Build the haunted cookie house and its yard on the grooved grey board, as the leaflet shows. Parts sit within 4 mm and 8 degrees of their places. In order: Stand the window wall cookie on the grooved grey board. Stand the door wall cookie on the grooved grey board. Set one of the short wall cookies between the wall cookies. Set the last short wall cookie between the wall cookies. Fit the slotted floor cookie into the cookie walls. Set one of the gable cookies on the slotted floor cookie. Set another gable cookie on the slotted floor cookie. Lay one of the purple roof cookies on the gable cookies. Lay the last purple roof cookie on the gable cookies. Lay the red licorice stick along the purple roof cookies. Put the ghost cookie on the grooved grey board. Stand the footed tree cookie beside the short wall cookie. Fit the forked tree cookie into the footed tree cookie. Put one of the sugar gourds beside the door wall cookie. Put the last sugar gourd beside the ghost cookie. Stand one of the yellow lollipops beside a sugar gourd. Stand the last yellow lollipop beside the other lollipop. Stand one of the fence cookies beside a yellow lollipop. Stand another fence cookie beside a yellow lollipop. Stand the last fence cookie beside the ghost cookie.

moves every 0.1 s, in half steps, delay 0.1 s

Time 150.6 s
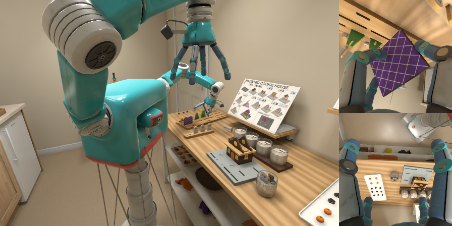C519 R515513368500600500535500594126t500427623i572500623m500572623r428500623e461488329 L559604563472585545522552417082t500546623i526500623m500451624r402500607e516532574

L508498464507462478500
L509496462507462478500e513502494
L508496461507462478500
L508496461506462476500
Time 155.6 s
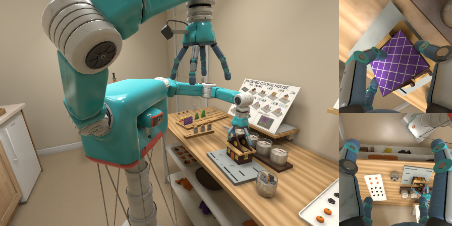C519 R516513368500600500534500594126t500427623i572500623m500572623r428500623e461488329 L583612465498600509596500528082t500546623i526500623m500451624r402500607e554559526

hold
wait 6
Lt500505500m500494499
Lt500507500
Lt500507499m500494499
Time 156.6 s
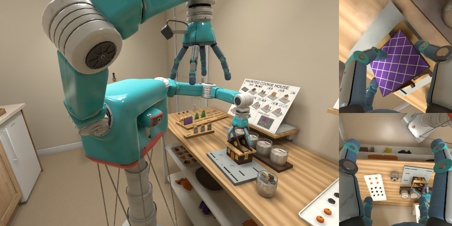C519 R516513368500600500534500594126t500427623i572500623m500572623r428500623e461488329 L583612465498600509596500528086t500548623i526500623m500449623r402500607e554559526

L499498499t500504500m500497500
hold
L499498501
Lm500501500
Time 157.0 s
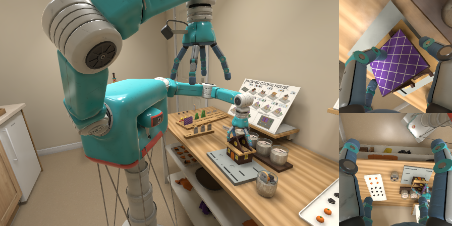C519 R516513368500600500534500594126t500427623i572500623m500572623r428500623e461488329 L583613465498600509596500528096t500554623i526500623m500445623r402500607e554559526

hold
hold
hold
L497482500
L497466500
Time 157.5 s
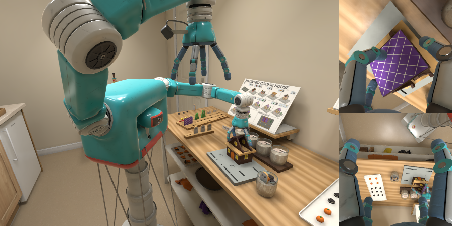C519 R516513368500600500534500594126t500427623i572500623m500572623r428500623e461488329 L583612465497600509596500528095t500554623i526500623m500445623r402500607e554559526

L499452501
L499450501
L497468500
L497486500
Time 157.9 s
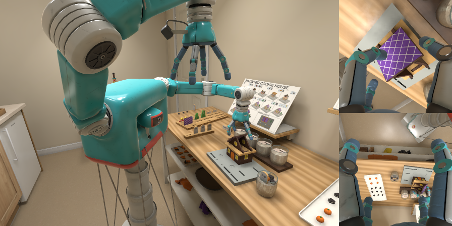C519 R515513368500600500534500594126t500427623i572500623m500572623r428500623e461488329 L583603465498600509596500528095t500554623i526500623m500445623r402500607e555555526

hold
hold
L501480510501502501500i499500500m500505500r524500515
L500464524503506503500t500492499m500513500r537500516
L501470555507514505500t500492500m500513500r533500513e491462538
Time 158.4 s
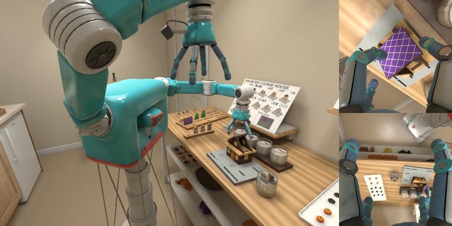C519 R516513367500600500534500594126t500427623i572500623m500572623r428500623e461488329 L583601466497600509596501527092t500554623i526500623m500448623r413500615e555553527

L500488586509524508500t500493500m500512500r521500504e483462559
L498500606509528510500t500496500m500512500r515500501
L495506609511528512500t500496500m500512500r514500500
L493506609511528512500t500494500m500512500r513500500
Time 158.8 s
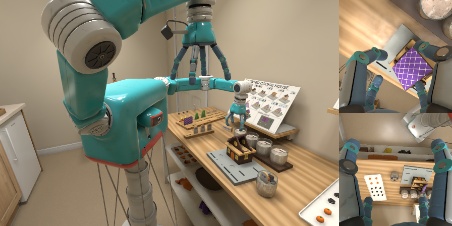C519 R515513368500600500535500594126t500427623i572500623m500572623r428500623e461488329 L583599485493598516599506511068t500545623i525500623m500463623r444500623e550547541

L488508607509530513500t500488500m500507500r513500500
L484508608509530513500t500488500m500505500r513500500
L479508608509528516500t500488500m500504500r512500500
L473508605509528516500t500495500r512500500
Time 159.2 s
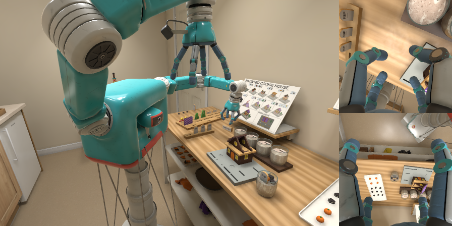C519 R516513368500600500534500594126t500427623i572500623m500572623r428500623e461488329 L581601508487596525598515490047t500533623i525500623m500472623r459500623e542544554

L468508602509530516500t500495500r512500500
L462508601508530517500t500498500r508500500
L458508600509530519500t500493498i491500497m500509497r506500498
L452508597509528519500t500498500i500500501m500501500r502500500
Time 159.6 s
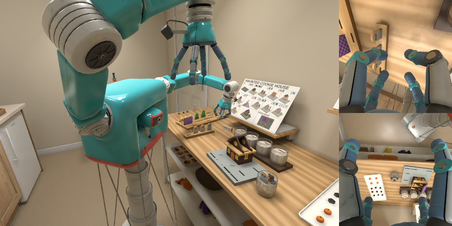C519 R515513368500600500534500594126t500427623i572500623m500572623r428500623e461488329 L573603531481592534591529471038t500527623i525500623m500475623r471500623e532540565

L447508593507528520500t500496499i496500499m500505499r505500499
L441508590506528522500t500502501i504500501m500496501r502500501
L439508587506528522500i503500501
L433510584506526522500t500502501m500496501
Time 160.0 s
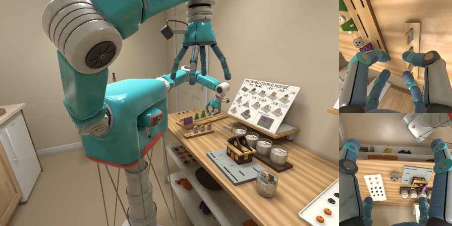C519 R515513368500600500534500594126t500427623i572500623m500572623r428500623e461488329 L561605551475587543577544454033t500524623i523500622m500478622r474500622e520533572

L429510580505524520500
L424508577503524521500
L421508574504524523500
L420508572504524523500
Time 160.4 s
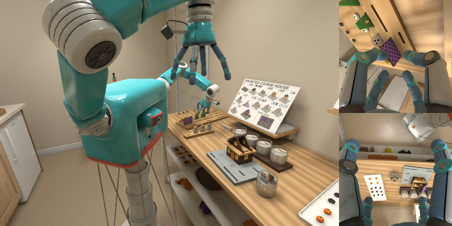C519 R515513368500600500534500594126t500427623i572500623m500572623r428500623e461488329 L545607568471581550560557443037t500526623i525500623m500475623r474500623e509525576

L421514568503522521500
L430536557503518519500
L445556544502514514500
L469556522501508510500
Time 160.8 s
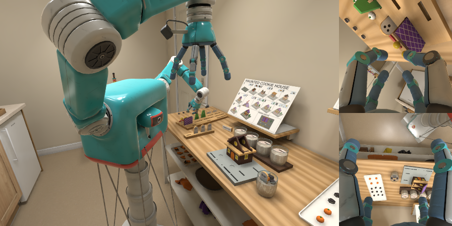C519 R515513368500600500534500594126t500427623i572500623m500572623r428500623e461488329 L529613582467575557541566437037t500526623i525500623m500475623r474500623e504521577

L488542508
L499522501
hold
hold
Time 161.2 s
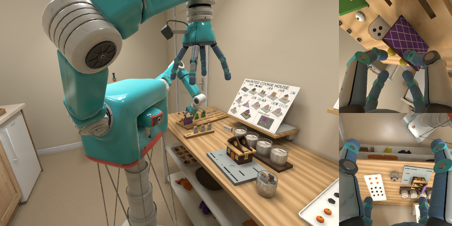C519 R515513368500600500534500594126t500427623i572500623m500572623r428500623e461488329 L527621584466574558537567436037t500526623i525500623m500475623r474500623e506525577

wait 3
Lt500501500i509500501m500490501r490500501
Li512500502m500487502r487500502
Li512500502m500487502r487500502
Li512500501m500487501r487500501
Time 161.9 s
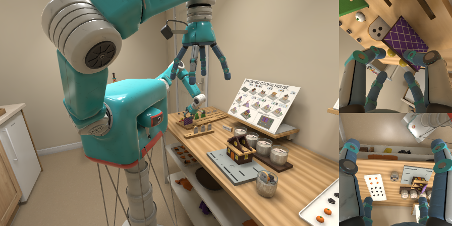C519 R515513368500600500534500594126t500427623i572500623m500572623r428500623e461488329 L527621584466574558538567436047t500526623i533500625m500466624r465500624e506525577

Li510500500m500487501r489500500
Li509500499m500487500r490500499
Li509500499m500487499r491500499
Li509500499m500486499r491500499
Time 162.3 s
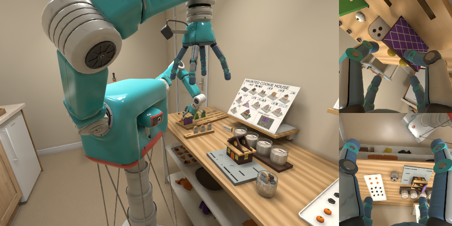C519 R515513368500600500535500594126t500427623i572500623m500572623r428500623e461488329 L527621584466574558538567436062t500526623i545500625m500451626r453500625e506525577

Li509500499m500487498r494500499
Li506500499m500487497
Lm500487496
Lm500487496
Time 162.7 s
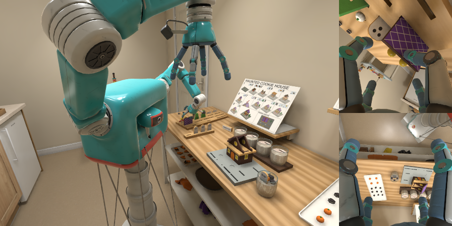C519 R515513368500600500534500594126t500427623i572500623m500572623r428500623e461488329 L527621584466574558538567436077t500526623i554500624m500436623r446500624e506525577

Lm500487495
Lm500487495
Lm500487494
Lm500488493
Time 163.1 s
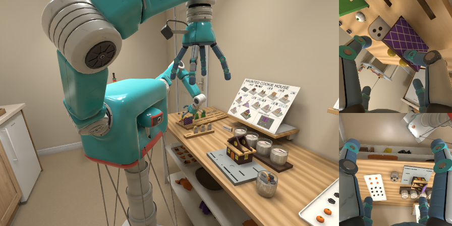C519 R515513368500600500534500594126t500427623i572500623m500572623r428500623e461488329 L527621584466574558538567436093t500526623i554500624m500420618r446500623e506525577

Lm500489493
Lm500498500
Lm500494496
Lm500494496
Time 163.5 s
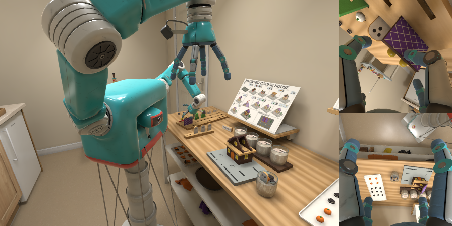C519 R515513368500600500534500594126t500427623i572500623m500572623r428500623e461488329 L527621584466574558538567436103t500526623i554500624m500409612r446500623e506525577

Lm500493495
Lm500496496
hold
Lm500497497
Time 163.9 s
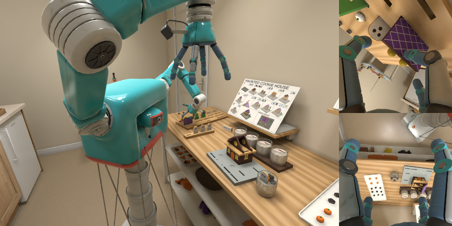C519 R515513368500600500534500594126t500427623i572500623m500572623r428500623e461488329 L527621584466574558538567436110t500526623i554500624m500403608r446500623e506525577

Lm500496496
hold
hold
L496514498499498501500t500498499
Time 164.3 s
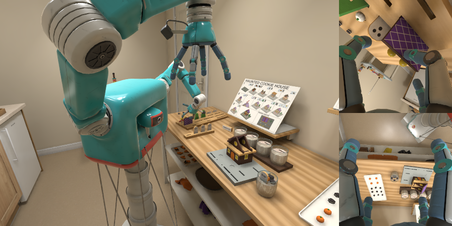C519 R515513368500600500534500594126t500427623i572500623m500572623r428500623e461488329 L527621584466574558538567436112t500526623i554500624m500400605r446500623e506525577

L496530496
L497540497
L499540499t500499499
L499534501500500500500
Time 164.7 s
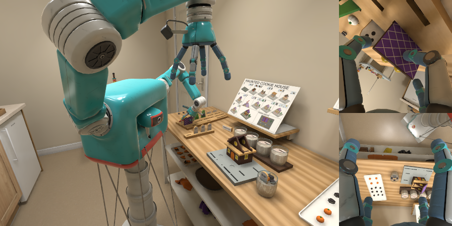C519 R515513368500600500534500594126t500427623i572500623m500572623r428500623e461488329 L526628583465574557538567436111t500525622i554500624m500400605r446500623e510531578

L499526501
L500514500
hold
hold
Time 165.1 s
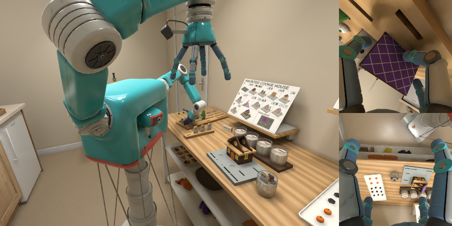C519 R515513368500600500534500594126t500427623i572500623m500572623r428500623e461488329 L527633583465574557538567436111t500524622i554500624m500400605r446500623e511534578

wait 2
Li494500500r506500500
hold
Li494500500r506500500
Li494500500r506500500
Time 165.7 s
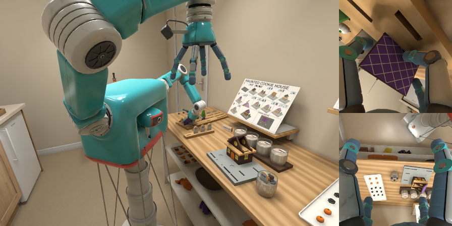C519 R515513368500600500535500594126t500427623i572500623m500572623r428500623e461488329 L527633583465574557538567436111t500524622i550500624m500400605r450500623e511534578

Li494500500r506500500
Li494500500r506500500
hold
Li494500500r506500500
Lt500501501
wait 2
L499488501
L499476501
L500468500
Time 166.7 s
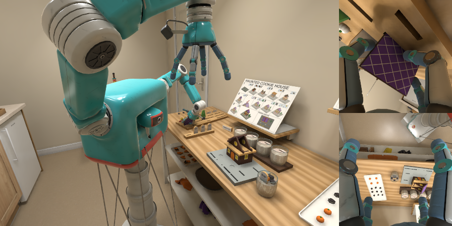C519 R515513368500600500534500594126t500427623i572500623m500572623r428500623e461488329 L526631583465574557538567436112t500525623i548500624m500400605r452500624e510532578

L500464500
L497446500
L499424501
L497404500
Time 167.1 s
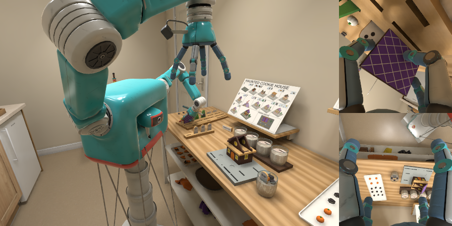C519 R516513368500600500534500594126t500427623i572500623m500572623r428500623e461488329 L526622583465574557538567436112t500525623i548500624m500400605r452500624e506524577

L499392499
L500386497e445440490
L505390488497500500500
L516412458493502498500
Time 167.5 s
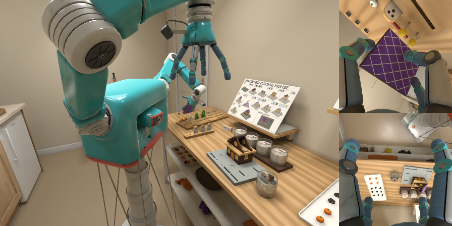C519 R515513368500600500534500594126t500427623i572500623m500572623r428500623e461488329 L527599582465575557538567436112t500525623i548500624m500400604r452500624e494511575

L529438431489504497500
L540466413486504496500
L545488403483504496500
L545498400482504495500
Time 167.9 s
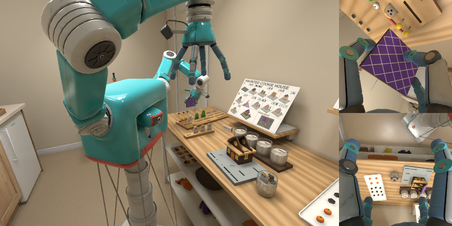C519 R515513368500600500535500594126t500427623i572500623m500572623r428500623e461488329 L534588567469580551538560429112t500525623i548500624m500400604r452500624e498514576

L544498399483504493500
L542496400483504493500
L544498402483504493500
L544498402483504493500
